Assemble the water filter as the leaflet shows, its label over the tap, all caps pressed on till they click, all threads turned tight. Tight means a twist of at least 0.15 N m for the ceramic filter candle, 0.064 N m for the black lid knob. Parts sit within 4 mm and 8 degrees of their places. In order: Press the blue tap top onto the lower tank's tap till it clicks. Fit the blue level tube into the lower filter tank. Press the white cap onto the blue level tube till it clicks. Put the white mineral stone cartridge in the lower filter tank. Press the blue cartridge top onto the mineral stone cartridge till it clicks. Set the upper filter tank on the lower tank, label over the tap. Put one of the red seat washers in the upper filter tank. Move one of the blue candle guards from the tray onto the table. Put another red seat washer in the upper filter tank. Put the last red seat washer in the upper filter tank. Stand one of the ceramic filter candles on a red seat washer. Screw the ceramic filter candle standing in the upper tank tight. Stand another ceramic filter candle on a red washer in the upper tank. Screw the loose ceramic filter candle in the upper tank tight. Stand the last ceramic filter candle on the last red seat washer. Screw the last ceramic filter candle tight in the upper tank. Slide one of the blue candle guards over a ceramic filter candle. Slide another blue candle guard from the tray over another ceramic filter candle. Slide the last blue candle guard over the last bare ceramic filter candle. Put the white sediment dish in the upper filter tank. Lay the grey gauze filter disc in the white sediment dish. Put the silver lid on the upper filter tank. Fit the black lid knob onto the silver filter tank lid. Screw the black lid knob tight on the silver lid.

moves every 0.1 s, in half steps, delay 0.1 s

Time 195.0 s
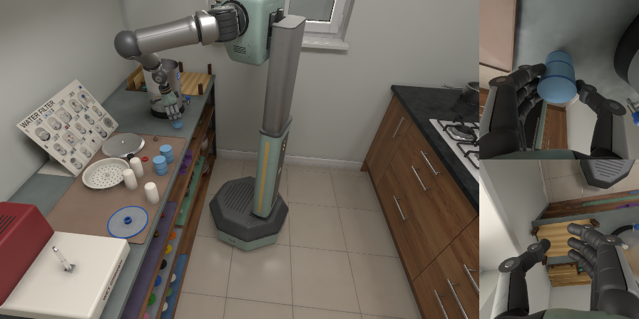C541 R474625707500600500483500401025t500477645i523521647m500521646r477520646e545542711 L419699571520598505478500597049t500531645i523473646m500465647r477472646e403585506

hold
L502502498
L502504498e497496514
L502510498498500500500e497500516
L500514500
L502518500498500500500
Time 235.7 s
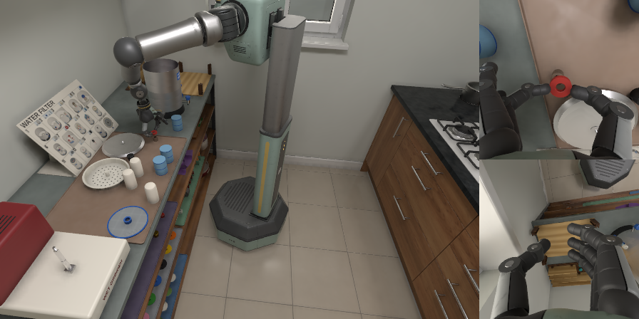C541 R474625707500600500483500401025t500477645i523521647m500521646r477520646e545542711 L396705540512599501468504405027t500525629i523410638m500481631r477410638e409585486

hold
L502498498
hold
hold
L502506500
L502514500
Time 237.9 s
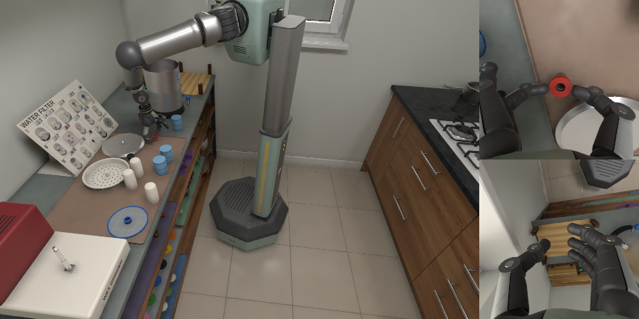C541 R474625707500600500483500401025t500477645i523521647m500521646r477520646e545542711 L396713541511599499468503405032t500527628i523409638m500478631r477410638e408589491

Lt500501501i500491493r500491493
Li500493494m500499500r500494495
Lt500499500r500495496
L502490498i500496496
L502474498i500496496
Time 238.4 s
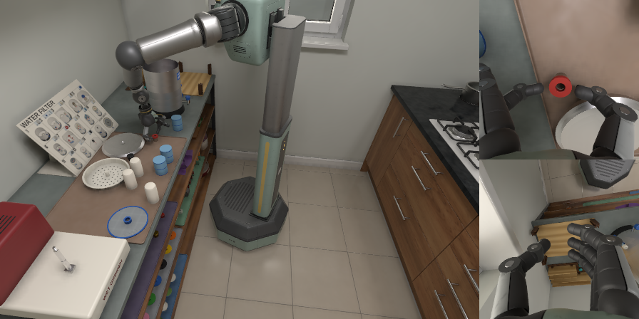C541 R474625707500600500483500401025t500477645i523521647m500521646r477520646e545542711 L396713541511599499468503405042t500531629i523401633m500471631r477399630e408589491

L500462500
L502460498
L502468498
hold
L502496500i500496496
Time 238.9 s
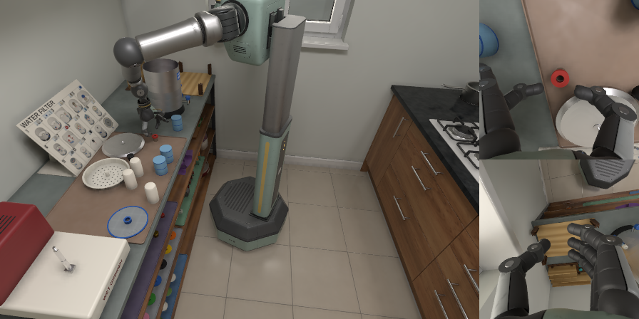C541 R474625707500600500483500401025t500477645i523521647m500521646r477520646e545542711 L396705541511599499468503405041t500530629i523402633m500471631r477397629e409585488

hold
hold
Lt500502503i500497498m500498502r500501501
Lt500510510i500504503m500489510r500508506
Lt500527517i500511507m500472516r500518512
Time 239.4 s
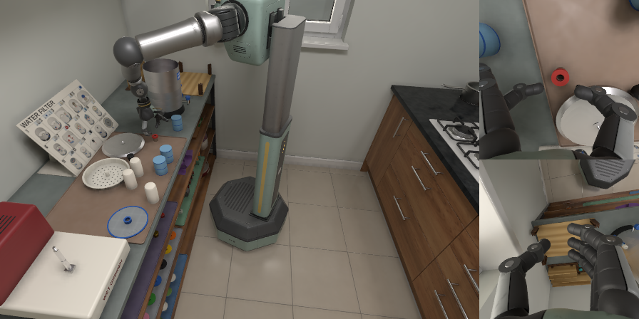C541 R474625707500600500483500401025t500477645i523521647m500521646r477520646e545542711 L396704541511599499468503405044t500531630i523401633m500470632r477398630e408585488

Lt500537515i500519512m500466514r500520514
Lt500534507i500521511m500471507r500521511
Lm500484501
Lt500512498m500489499
Li500503501m500494499
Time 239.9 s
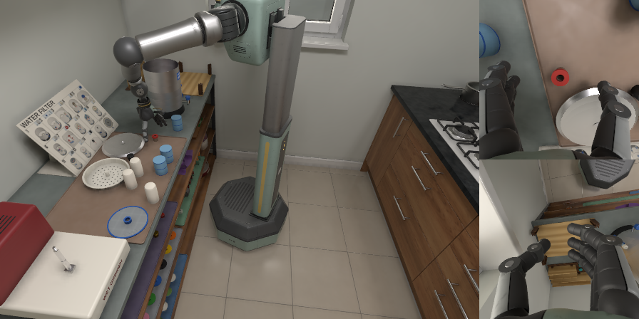C541 R474625707500600500483500401025t500477645i523521647m500521646r477520646e545542711 L396704541511599499468503405124t500572646i523424646m500431648r477425646e408585488

hold
L502498500500502500500t500496500i500504500m500504500r500504500
L502498500500504500500t500492500i500507500m500508500r500507500
L500498498500510502500t500489500i500509500m500511500r500510500
L502498498500516502500t500490499i500510500m500511499r500510500
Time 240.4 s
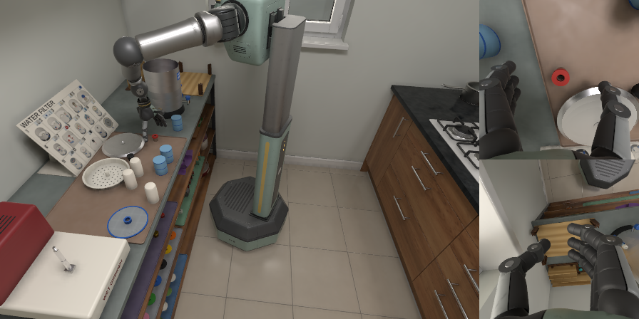C541 R474625707500600500483500401025t500477645i523521647m500521646r477520646e545542711 L396704541511599499465503406120t500570646i523431647m500432647r477432647e408585488

L502498500500520502500t500492499i500511500m500510499r500511500e496492506
L502496498502524504500t500493500i500511500m500510500r500511500
L502496498502526504500t500494500i500511500m500510500r500511500
L502498498500526502500t500494500i500511500m500511500r500511500
L504498500500526502500t500493500i500511500m500512500r500512500
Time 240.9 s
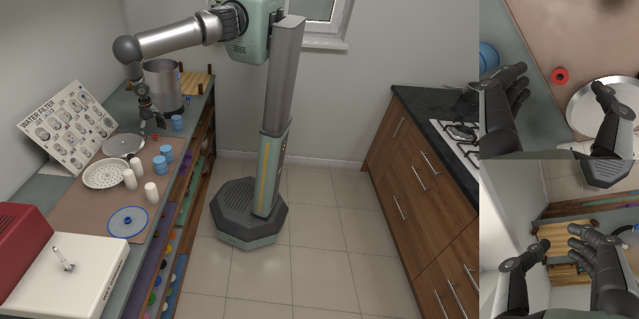C541 R474625707500600500483500401025t500477645i523521647m500521646r477520646e545542711 L396704541508600498446503416093t500559645i523448647m500448647r477448647e408584488

L502498498502526504500t500492500i500511500m500512500r500512500
L502496498502526504500t500491499i500512500m500512500r500512500
L502496498502526502500t500491499i500512500m500512500r500512500e496490504
L502496500502526502500t500490500i500512500m500512500r500512500
L502498500502528504500t500490500i500505500m500505500r500505500
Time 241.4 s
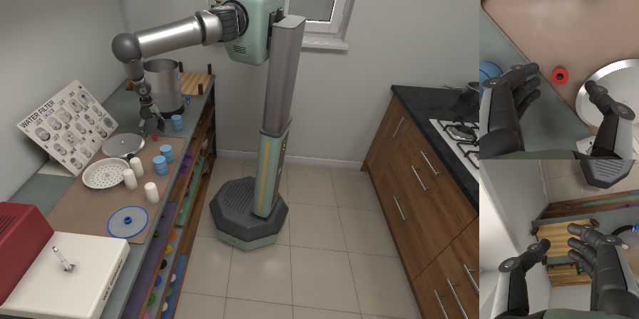C541 R474625707500600500483500401025t500477645i523521647m500521646r477520646e545542711 L396703541505600498427502432065t500548645i523464647m500466647r477465647e408582488

L502498498502528504500t500490500i500505500m500505500r500505500
L502496496502526502500t500489500i500504500
L502496498502526502500t500489500
L502498500504526502500t500496499i500503499m500503499r500503499
L504498500504526502500t500486497i500509498m500508498r500508498e506508492
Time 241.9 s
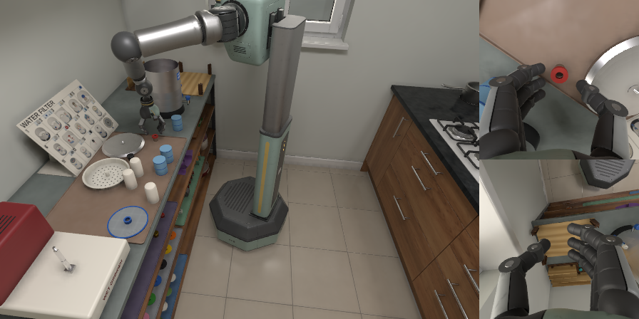C541 R474625707500600500483500401025t500477645i523521647m500521646r477520646e545542711 L396703541502600499412501453045t500534645i523471647m500472647r477471647e408581487

L504498498502526502500t500498500i500501500m500499500r500501500
L502498496502526502500t500497500i500501500m500500501r500500501
L502496498504526502500t500501501i500496501m500496501r500496501
L502496498504526502500
L502498498502526502500
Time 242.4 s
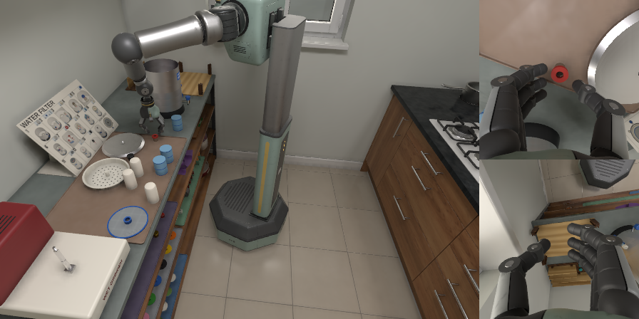C541 R474625707500600500483500401025t500477645i523521647m500521646r477520646e545542711 L396702541500600502403501477039t500530644i523474646m500473647r477473647e409581485

L502498498502526500500
L502496500504526500500
L502496498504526502500
L502498498502522502500
L502498498502516500500
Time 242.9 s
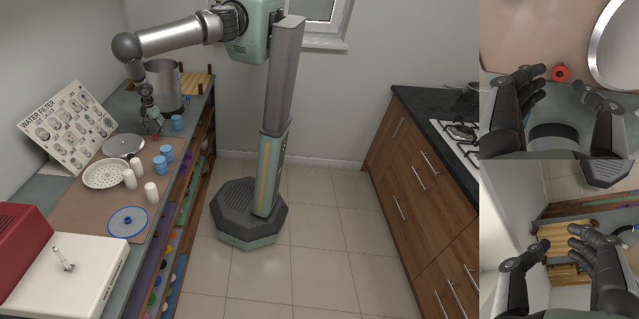C541 R474625707500600500483500401025t500477645i523521647m500521646r477520646e545542711 L396702541500600504400500502040t500530645i523472647m500472647r477472647e410580483

L502498498502510500500
L502498498502506500500e502504498
Le502506498
hold
hold
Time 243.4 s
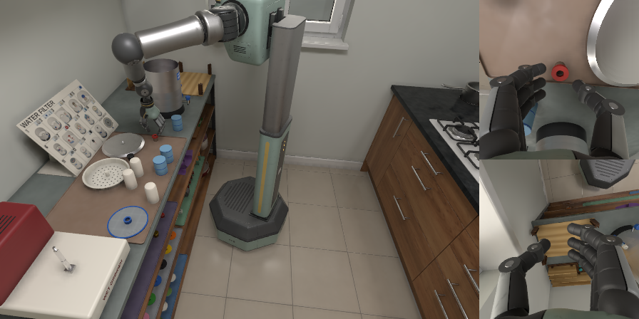C541 R474625707500600500483500401025t500477645i523521647m500521646r477520646e545542711 L396702541501600506400500509040t500530645i523472647m500472647r477472647e411580482

hold
L500516498
L500534498
L500534498
L500524498
L502516500
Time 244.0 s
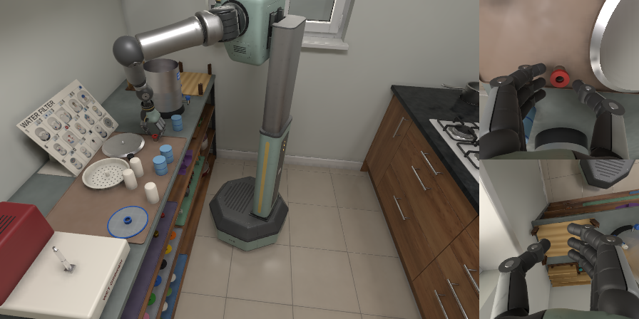C541 R474625707500600500483500401025t500477645i523521647m500521646r477520646e545542711 L396707540501600505400500509040t500530645i523472647m500472647r477472647e410583484

L502510500
hold
hold
Lt500499500i500502500m500502500r500502500
Lt500496500i500505500m500505500r500505500
hold
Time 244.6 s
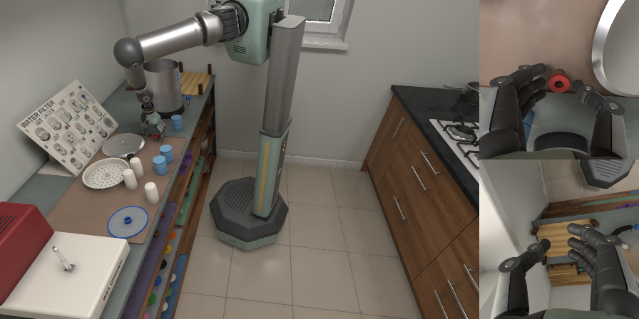C541 R474625707500600500483500401025t500477645i523521647m500521646r477520646e545542711 L396710541501600506400500509040t500529645i523473647m500472647r477472647e410585485

Lt500496500i500505500m500505500r500505500
Lt500496500i500504500m500504500r500504500
Lt500499500i500501500m500501500r500501500
Lt500492498i500504499m500504499r500504499
Lt500483494i500509497m500509497r500509497
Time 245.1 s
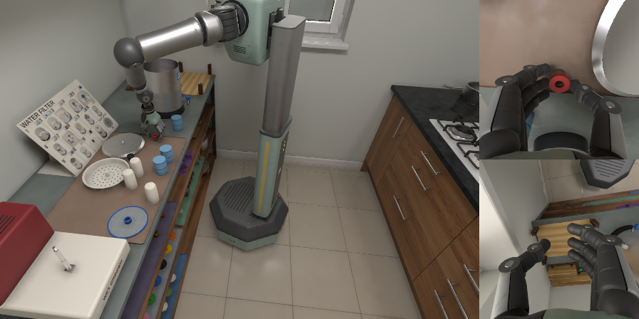C541 R474625707500600500483500401025t500477645i523521647m500521646r477520646e545542711 L396710541501600506400500509029t500525645i523479647m500478647r477478647e410585485

Lt500476491i500513496m500513496r500513496
Lt500482493i500509497r500509497
Lt500488496i500504499m500514496r500504499
Lt500497499i500499501m500515496r500499501
Lt500500501i500497502m500513497r500496502
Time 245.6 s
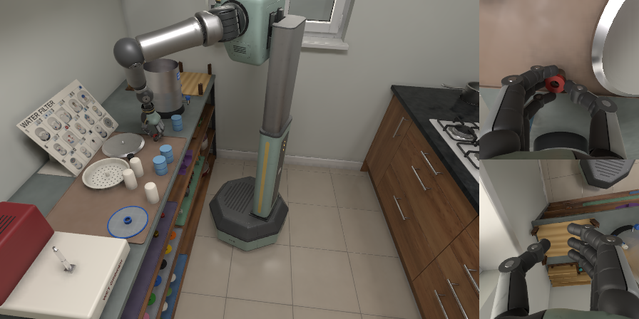C541 R474625707500600500483500401025t500477645i523521647m500521646r477520646e545542711 L396710541501600506400500509024t500515642i523490643m500474648r477489643e410585485

L502496498t500502501i500495502m500511497r500495502
L502486498t500502501i500495502m500509498r500495502
L502470500t500501500
L500442500t500501500i500497501m500506499r500497501
L502416498
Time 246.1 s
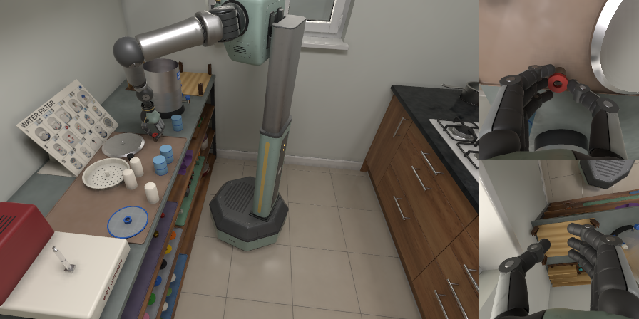C541 R474625707500600500483500401025t500477645i523521647m500521646r477520646e545542711 L396707541500600506400500509026t500521644i523485646m500477647r477484646e410583483

L502392498m500504499
L502378500t500499500i500499500e513444471
L502372500i500499500r500499500
L502374500t500499500
L504386506498508498500
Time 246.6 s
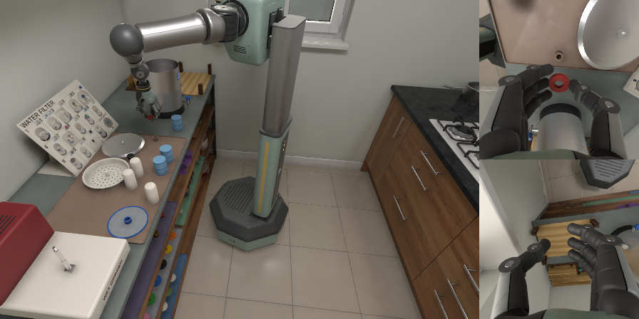C541 R474625707500600500483500401025t500477645i523521647m500521646r477520646e545542711 L396677541500600506400499509027t500523645i523483646m500479647r477482646e415570474

L503396514498516498500
L503414526498528500500e489460521
L504430538500540500500e482454537
L507452550500554498500e475454551
L505464560500566498500e469462564
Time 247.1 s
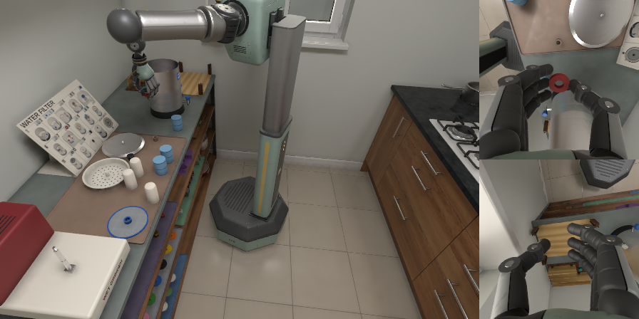C541 R474625707500600500483500401025t500477645i523521647m500521646r477520646e545542711 L396651546501600505404499529027t500523645i523482646m500479647r477482646e415559475

L505478566500572498500e468470572
L508486570500576500500e468476580
L508488572500580500500e470480582
L508488572500580500500e476476581
L508490574502580500500
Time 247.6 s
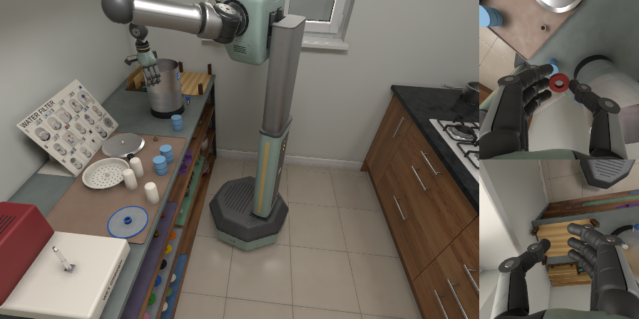C541 R474625707500600500483500401025t500477645i523521647m500521646r477520646e545542711 L398645564505600502446500584027t500523645i523482646m500479647r477482646e407551494

L508488572502580500500
L508488572500582500500
L508488572500580500500
L508490572502578500500e500480586
L508488572502582500500e507476590
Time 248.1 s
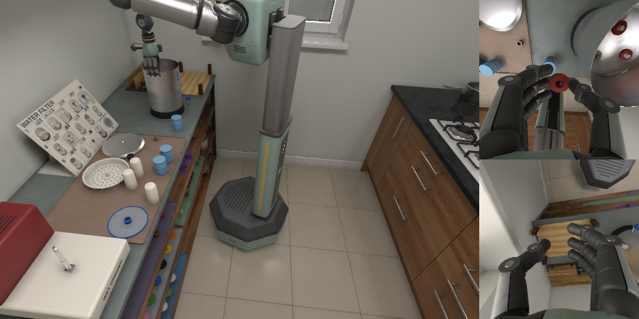C541 R474625707500600500483500401025t500477645i523521647m500521646r477520646e545542711 L399643585505600498520500598027t500523645i523482646m500479647r477482646e403545517

L508488570500580500500e513476589
L508492570500580500500
L507506560502570500500
L505522550502558500500
L504554534500542500500e501536554
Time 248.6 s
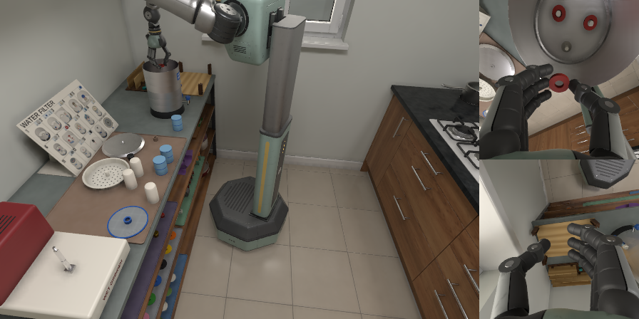C541 R474625707500600500483500401025t500477645i523521647m500521646r477520646e545542711 L401642605503600495581500559027t500523645i523482646m500479647r477482646e406540539

L501582518500524500500e492560540
L500594506502512500500e492564530
L500588498502504502500
L502566496
L504538496
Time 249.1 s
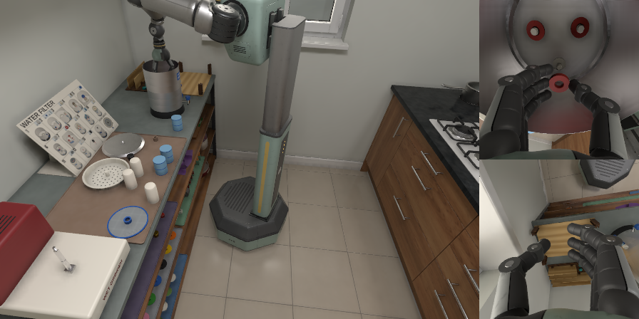C541 R474625707500600500483500401025t500477645i523521647m500521646r477520646e545542711 L401663611503600495592500539027t500523645i523482646m500479647r477482646e405553549

L504516496
hold
hold
hold
L500498498
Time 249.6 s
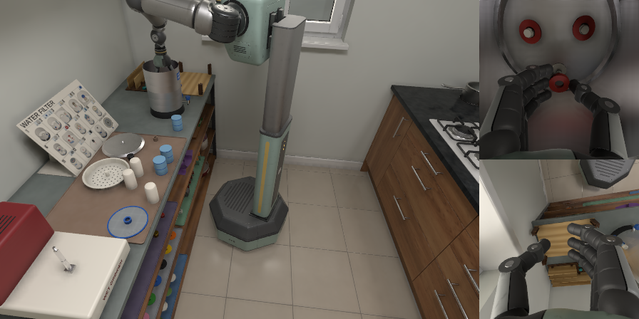C541 R474625707500600500483500401025t500477645i523521647m500521646r477520646e545542711 L402668610502600495592500539027t500523645i523482646m500479647r477482646e405556550

L500500498
L502508496
L502518496
L502526496
L502528496502500500500
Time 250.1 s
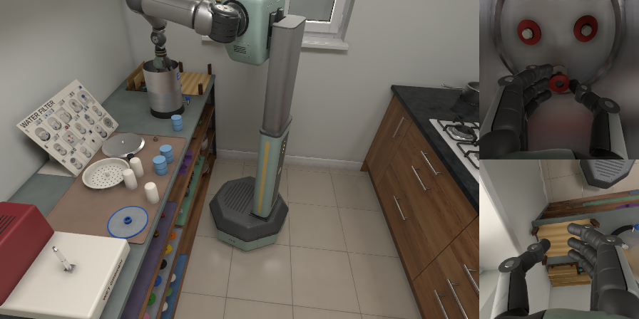C541 R474625707500600500483500401025t500477645i523521647m500521646r477520646e545542711 L401671610502600495592500539027t500523645i523482646m500479647r477482646e405557551

L500526496
L500522494
L502514496
L502510498
hold
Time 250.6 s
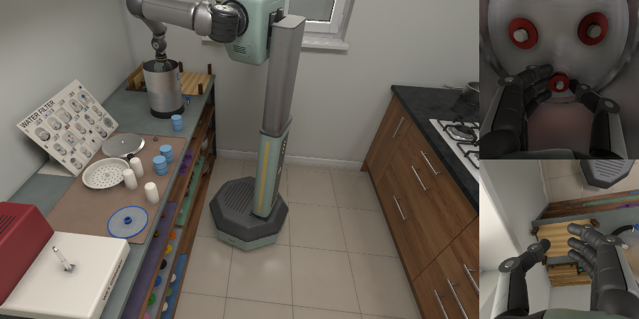C541 R474625707500600500483500401025t500477645i523521647m500521646r477520646e545542711 L401677610502600496592500539027t500523645i523482646m500479647r477482646e405562551

Lt500497499
hold
hold
Lt500499500m500502500
Lt500501500m500501500
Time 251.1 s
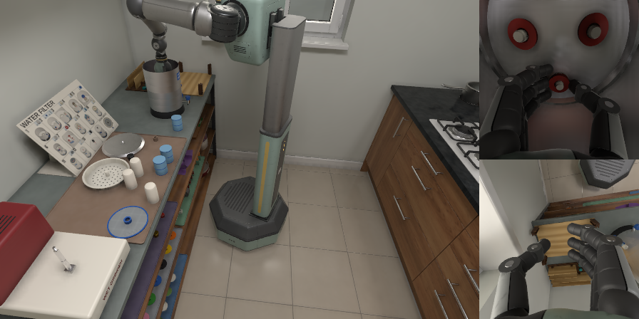C541 R474625707500600500483500401025t500477645i523521647m500521646r477520646e545542711 L401677610502600496592500539027t500523645i523483646m500479647r477482646e405562551

L502500498m500499500r500499500
Lt500501500i500499500
Lt500502500i500498500m500498500r500498500
Li500497500m500498500r500498500
Lt500505500i500494500m500495500r500496500
Lt500506500i500494500m500494500
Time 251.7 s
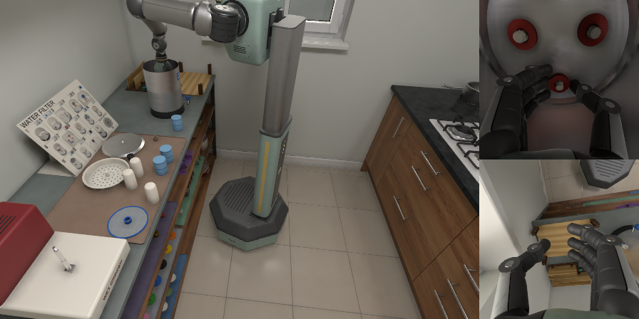C541 R474625707500600500483500401025t500477645i523521647m500521646r477520646e545542711 L401677610502600496592500539030t500525645i523481646m500477647r477480646e405562552

Li500494500r500497500
Lt500504500i500496501m500496500
L502494496t500503500
L502484496
L500464498t500501500i500498500r500498500
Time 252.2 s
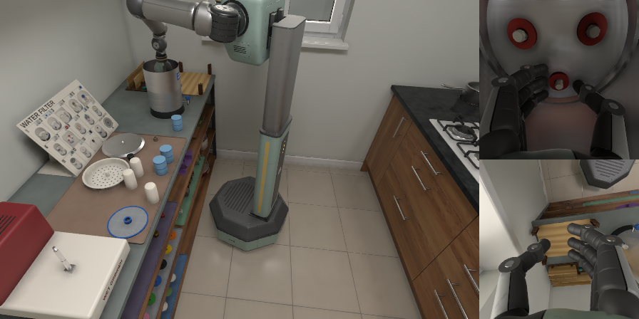C541 R474625707500600500483500401025t500477645i523521647m500521646r477520646e545542711 L402677610502600496592500539042t500530645i523475646m500471647r477476646e405562551

L500442498t500493499i500502500m500504500r500501500
L502426496t500499500i500499500m500501500r500498500
L502416496t500498500i500501500m500501500r500499500
L502412496i500499500m500501500r500498500
L502412498
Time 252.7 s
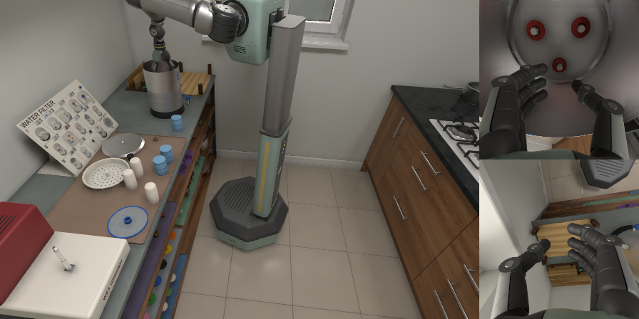C541 R474625707500600500483500401025t500477645i523521647m500521646r477520646e545542711 L401659610502600496592500539038t500528645i523475646m500473647r477475646e405552548

L502418498t500499500
L502420498
L500438496
L500456498
L502476496
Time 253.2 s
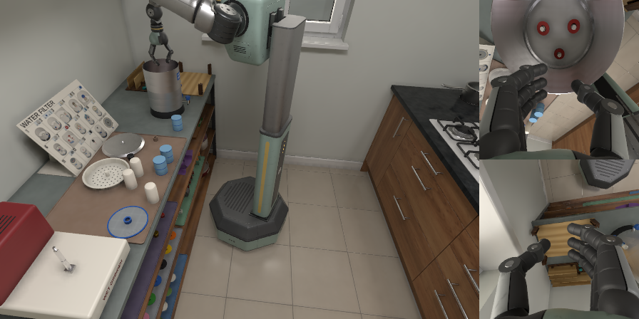C541 R474625707500600500483500401025t500477645i523521647m500521646r477520646e545542711 L401639610502600496592500539037t500528645i523474646m500474647r477474646e408539544

hold
hold
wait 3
L502498494
hold
hold
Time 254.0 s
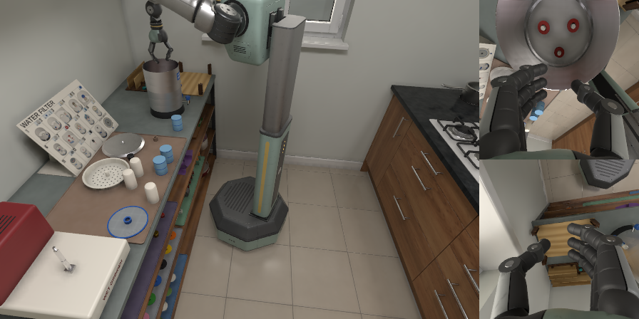C541 R474625707500600500483500401025t500477645i523521647m500521646r477520646e545542711 L402637610502600496592500539036t500528645i523474646m500474647r477474646e408538543

hold
B499504500
B495516499
B490530499
L499498484 B486541499
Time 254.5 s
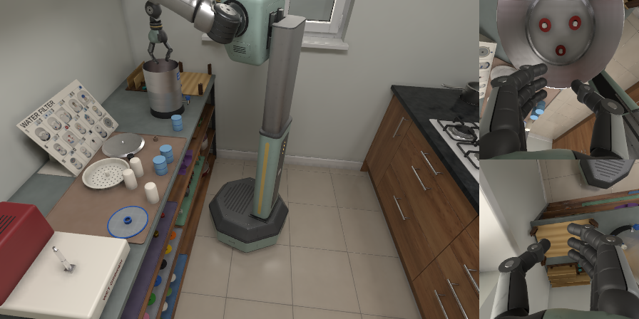C541 R474626704500600499483500402025t500477645i523521647m500521646r477520646e545542709 L401637607502600495592500539036t500528645i523474646m500474647r477474646e408538540

B485544499
B486539499
B490528499
B496512499
hold
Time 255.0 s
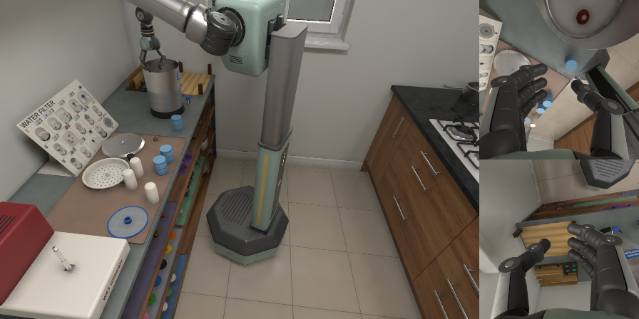C541 R471623679500600502483502402025t500477645i523521647m500521646r477520646e543542687 L398637582502600497592499538036t500528645i523474646m500474647r477474646e405538519

hold
hold
hold
hold
hold
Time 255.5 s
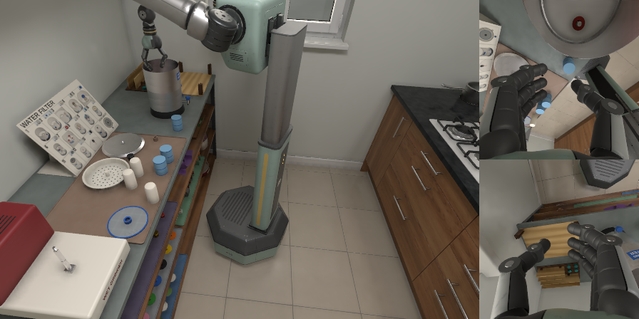C541 R472625683500600500482500402025t500477645i523521647m500521646r477520646e543542687 L399637587502600495592500538036t500528645i523474646m500474647r477474646e405538519

hold
hold
hold
L501504490500494500500t500502500i500497500m500498500r500498500
L500510468500486500500t500506500i500494500m500494500r500494500
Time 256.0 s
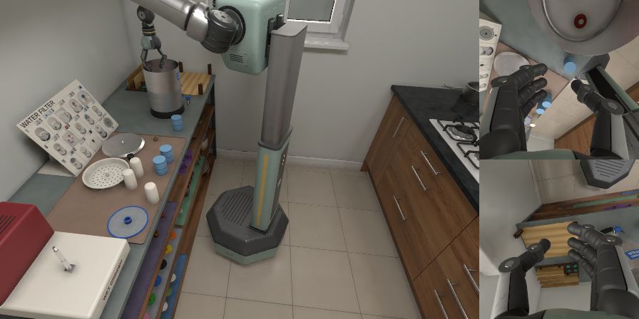C541 R472625683500600500482500402025t500477645i523521647m500521646r477520646e543542686 L399637586502600495592500539036t500528645i523474646m500474647r477474646e405538519

L497520442498472500500t500509500i500491500m500491500r500491500
L496530422498460498500t500510500i500491500m500491500r500491500
L495542406498448498500
L494548392498440496500
L494550388496438496500
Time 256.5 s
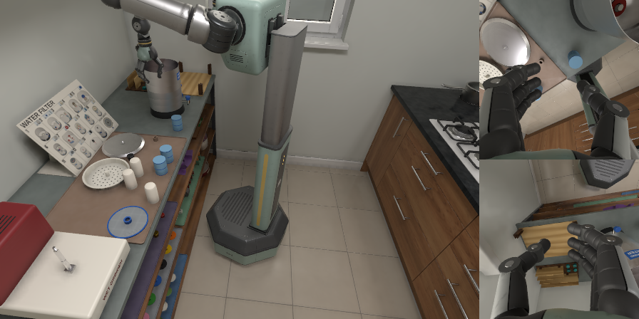C541 R471625682500600500482500402025t500477645i523521647m500521646r477520646e543542687 L397646567505600495572500569056t500537645i523464646m500464647r477464646e400543505

L494550388496438496500
L494550388498436496500
L494550388498436496500e512536399
L494550386500438496500e522536401
L496550388500438496500e530538398
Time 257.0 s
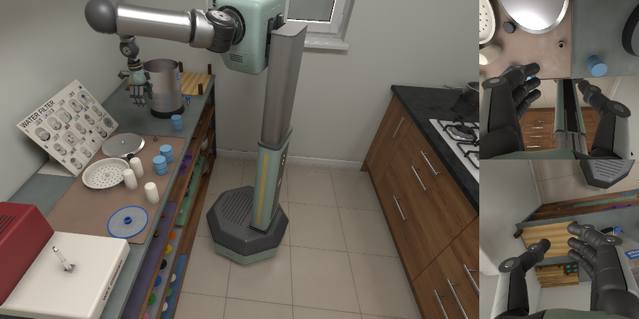C541 R472625682500600500482500402025t500477645i523521647m500521646r477520646e543542687 L395660537512599498519500598058t500539645i523463646m500464647r477464646e400555476

L496550388500436496500
R502498498 L494550388500436496500
L494550388502438496500
L496550388502438496500e561542410
L496550386502436496500
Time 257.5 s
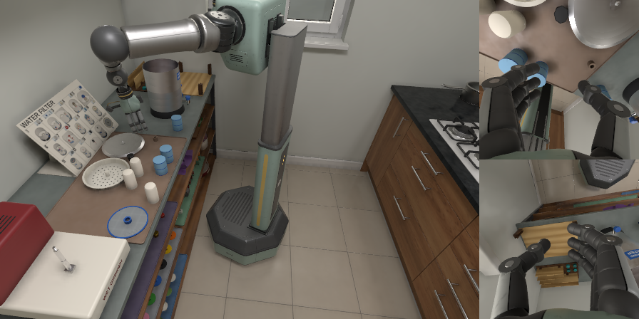C541 R471625682500600500482500402025t500477645i523521647m500521646r477520646e543542687 L393674506515599507460500591058t500539645i523463646m500464647r477464646e413565448

L496550388502438496500
L496544402502444498500
L497536420502454500500
L497524448502470500500
L500514468500480500500
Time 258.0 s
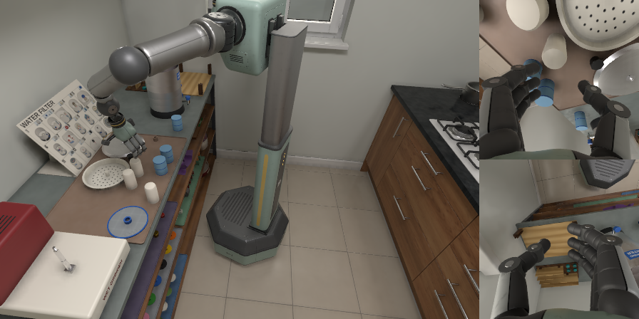C541 R471624682500600500482501402025t500477645i523521647m500521646r477520646e543542687 L391686480512598516420500560058t500539645i523463646m500464647r477464646e429573430

L501504486
L502500496500498500500
hold
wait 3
L502496502
hold
